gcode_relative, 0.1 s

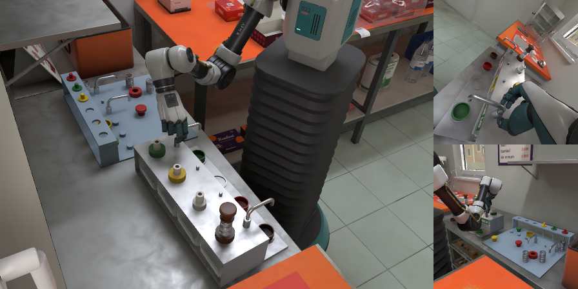R 486 -196 961, 0 0 -100, 52 85 0, 24, tips 15 27 125, 24 67 126, 6 67 125, -10 40 66, -22 39 59. Base. Camera 1298 416 1834, -65 -37 -67, -55 83 7

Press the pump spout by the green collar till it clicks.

G91 G1 X0.8 Y0.3 Z-2.4 A0.0 B0.0 C0.0 S13.0
